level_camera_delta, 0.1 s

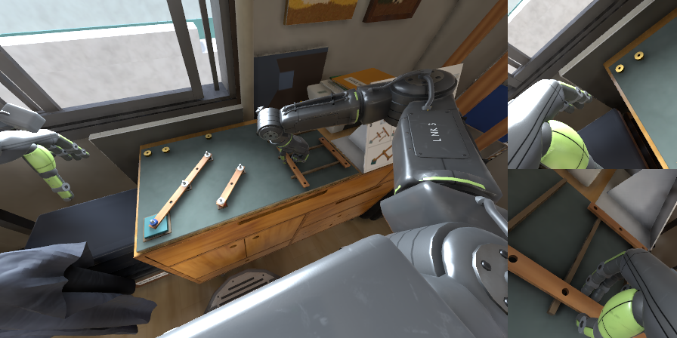R 134 463 417, 0 100 0, 93 0 36, 21, tips 15 27 124, 24 63 125, 6 64 125, -10 40 66, -21 39 60. L -385 288 222, 0 100 0, 36 0 -93, 96, tips 15 12 123, 21 -106 124, 4 -106 125, -13 -107 122, -28 -104 102. Base. Head -21 51. Camera 495, 0 78 63, 100 0 0

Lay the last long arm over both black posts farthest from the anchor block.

R500500500500500500494t500501500i500498500m500495500l500500500 L500500500 B500500500 E501500
